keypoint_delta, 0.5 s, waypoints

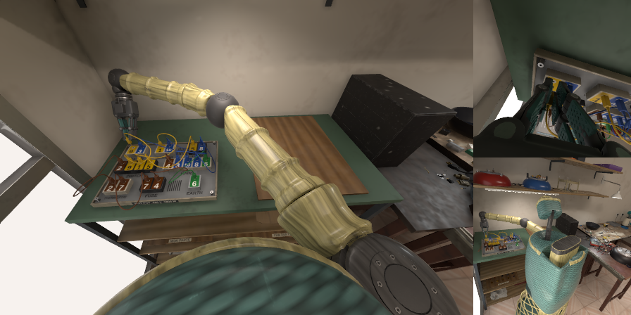R -470 436 551, 5 81 -59, 100 -1 7, 11. Base. Head -22 46. Camera 526, 0 72 69, 100 0 0

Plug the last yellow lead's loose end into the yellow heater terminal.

R500522501505501500495501499 B500500500 E501500
